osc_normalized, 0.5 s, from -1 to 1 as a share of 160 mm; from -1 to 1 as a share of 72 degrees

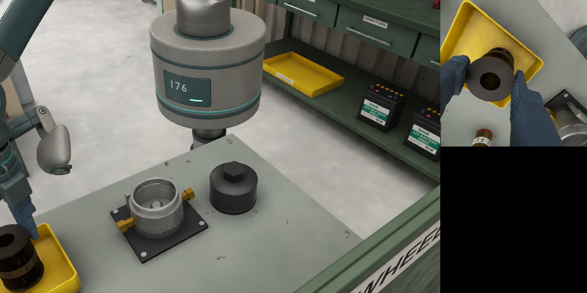R 755 2 86, -1 0 -100, -99 15 1, 63. Base. Camera 998 423 567, -73 -28 -62, -36 93 1

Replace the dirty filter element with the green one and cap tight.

[0.000, 0.000, -0.054, 0.000, 0.001, 0.003, -0.18, 0.000, 0.000, 0.000]
